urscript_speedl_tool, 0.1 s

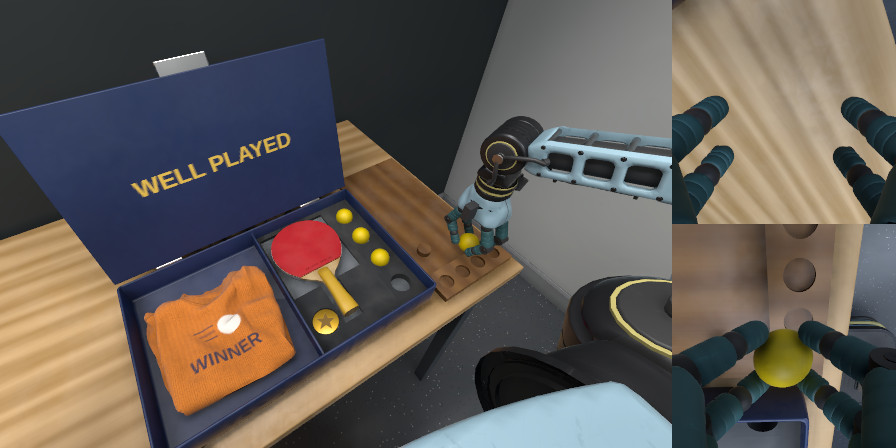R 262 506 399, 3 100 -1, 53 -2 -85, 17, tips 19 -17 130, 19 17 131, -19 16 131, -19 -18 130. L -424 412 65, 0 100 0, 3 0 -100, 69, tips 19 43 131, 19 -42 131, -19 -43 131, -19 43 131. Base. Head -32 49. Camera 1403, 0 75 66, 100 0 0

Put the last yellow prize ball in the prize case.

speedl(in_tool([-0.118, -0.025, -0.012, -0.10, 0.06, 0.01]), a=5) # right
rq_move(250) # right
set_thumb([0.000, 0.000, 0.000]) # right
set_index([0.000, 0.000, 0.000]) # right
set_middle([0.000, 0.000, 0.000]) # right
set_ring([0.000, 0.000, 0.000]) # right
speedl(in_tool([0.000, 0.000, 0.000, 0.00, 0.00, 0.00]), a=5) # left
rq_move(97) # left
set_thumb([0.000, 0.000, 0.000]) # left
set_index([0.000, 0.000, 0.000]) # left
set_middle([0.000, 0.000, 0.000]) # left
set_ring([0.000, 0.000, 0.000]) # left
set_base([0.000, 0.000, 0.00])
set_head([0.00, 0.00])
